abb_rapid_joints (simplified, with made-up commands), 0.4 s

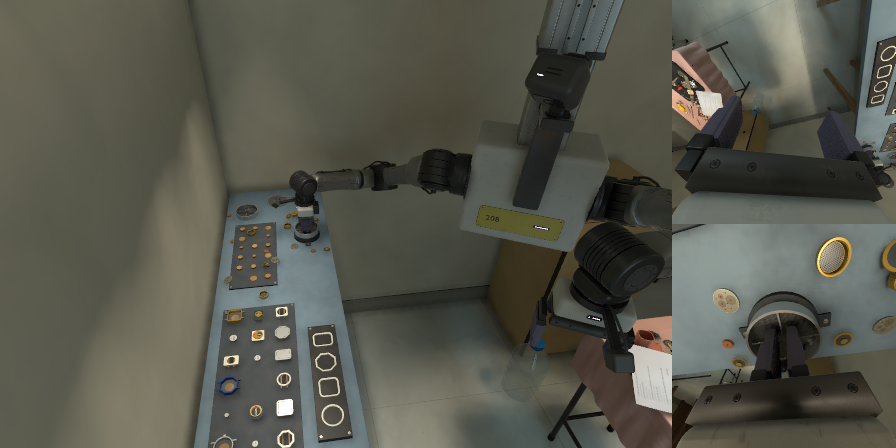R joints -52 30 72 112 61 -104 26, 44 -659 42, 0 0 -100, -88 -48 0, 11. L joints 117 16 -100 71 -65 97 -125, 580 62 386, 0 0 -100, 0 -100 0, 94. Torso joints 339. Camera 1078 -129 914, -74 -30 -60, -36 93 -1
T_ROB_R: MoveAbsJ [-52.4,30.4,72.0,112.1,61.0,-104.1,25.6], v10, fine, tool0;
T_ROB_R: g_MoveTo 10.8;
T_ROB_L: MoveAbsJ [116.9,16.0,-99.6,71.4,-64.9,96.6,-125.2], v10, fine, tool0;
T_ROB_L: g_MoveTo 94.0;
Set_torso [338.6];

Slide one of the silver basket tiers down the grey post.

T_ROB_R: MoveAbsJ [-52.1,30.2,70.9,111.5,60.4,-103.3,25.3], v30, fine, tool0;
T_ROB_R: g_MoveTo 25.8;
